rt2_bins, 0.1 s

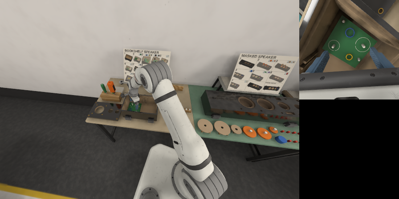R 427 485 96, -8 8 -99, 60 80 2, 96. Base. Head 20 51. Camera -5 177 806, 58 22 -78, 35 -94 0

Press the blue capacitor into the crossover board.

0 136 123 141 125 122 139 124 128 128 128 128 128
